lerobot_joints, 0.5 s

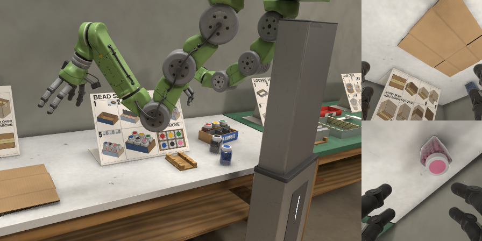R joints 4 28 14 64 118 119 112, 640 -319 155, 13 -38 -92, 94 34 -1, 75, tips 19 -45 147, 18 45 146, -18 45 147, -18 -45 147. L joints 37 38 -28 135 107 165 2, 481 491 298, 38 25 -89, -41 91 8, 126, tips 18 74 147, 18 -74 147, -18 -74 147, -18 74 147. Torso joints 847. Base. Camera -480 1033 594, 61 -73 -30, -75 -65 7
{"right_j1.pos": 3.6, "right_j2.pos": 28.0, "right_j3.pos": 14.2, "right_j4.pos": 64.4, "right_j5.pos": 118.4, "right_j6.pos": 118.6, "right_j7.pos": 112.2, "right_grip.pos": 59, "right_thumb_x.pos": 18.6, "right_thumb_y.pos": -45.3, "right_thumb_z.pos": 146.6, "right_index_x.pos": 18.4, "right_index_y.pos": 45.3, "right_index_z.pos": 146.2, "right_middle_x.pos": -18.4, "right_middle_y.pos": 44.9, "right_middle_z.pos": 146.5, "right_ring_x.pos": -18.4, "right_ring_y.pos": -45.1, "right_ring_z.pos": 146.6, "left_j1.pos": 37.1, "left_j2.pos": 38.5, "left_j3.pos": -27.7, "left_j4.pos": 135.2, "left_j5.pos": 106.6, "left_j6.pos": 165.4, "left_j7.pos": 2.0, "left_grip.pos": 100, "left_thumb_x.pos": 18.4, "left_thumb_y.pos": 74.0, "left_thumb_z.pos": 146.6, "left_index_x.pos": 18.4, "left_index_y.pos": -74.1, "left_index_z.pos": 146.5, "left_middle_x.pos": -18.4, "left_middle_y.pos": -74.1, "left_middle_z.pos": 146.5, "left_ring_x.pos": -18.4, "left_ring_y.pos": 74.1, "left_ring_z.pos": 146.5, "t1.pos": 847.5, "forward.pos": 0.0, "left.pos": 0.0, "turn_left.pos": 0.0}

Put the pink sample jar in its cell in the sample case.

{"right_j1.pos": 4.0, "right_j2.pos": 27.3, "right_j3.pos": 14.5, "right_j4.pos": 65.1, "right_j5.pos": 118.6, "right_j6.pos": 118.8, "right_j7.pos": 111.6, "right_grip.pos": 59, "right_thumb_x.pos": 18.6, "right_thumb_y.pos": -45.2, "right_thumb_z.pos": 146.6, "right_index_x.pos": 18.4, "right_index_y.pos": 45.4, "right_index_z.pos": 146.1, "right_middle_x.pos": -18.4, "right_middle_y.pos": 45.3, "right_middle_z.pos": 146.5, "right_ring_x.pos": -18.4, "right_ring_y.pos": -44.8, "right_ring_z.pos": 146.4, "left_j1.pos": 37.0, "left_j2.pos": 38.4, "left_j3.pos": -28.2, "left_j4.pos": 136.2, "left_j5.pos": 105.7, "left_j6.pos": 166.4, "left_j7.pos": 1.2, "left_grip.pos": 100, "left_thumb_x.pos": 18.4, "left_thumb_y.pos": 74.0, "left_thumb_z.pos": 146.6, "left_index_x.pos": 18.4, "left_index_y.pos": -74.1, "left_index_z.pos": 146.5, "left_middle_x.pos": -18.4, "left_middle_y.pos": -74.1, "left_middle_z.pos": 146.5, "left_ring_x.pos": -18.4, "left_ring_y.pos": 74.1, "left_ring_z.pos": 146.5, "t1.pos": 847.5, "forward.pos": 24.2, "left.pos": 33.6, "turn_left.pos": 0.0}
